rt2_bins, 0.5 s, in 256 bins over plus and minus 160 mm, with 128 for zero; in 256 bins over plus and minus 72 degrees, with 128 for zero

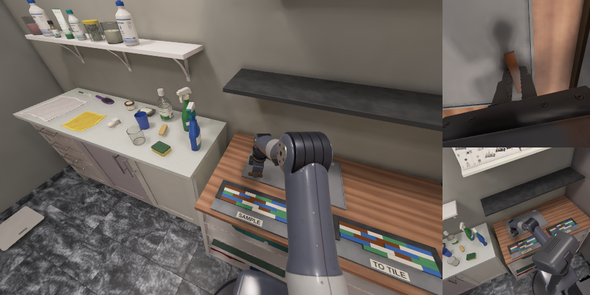R 580 239 843, 0 1 -100, -98 -19 0, 16. Base. Camera 17 188 1535, 67 29 -69, 40 -92 0

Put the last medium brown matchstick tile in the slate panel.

0 127 127 137 128 128 128 255 128 128 128
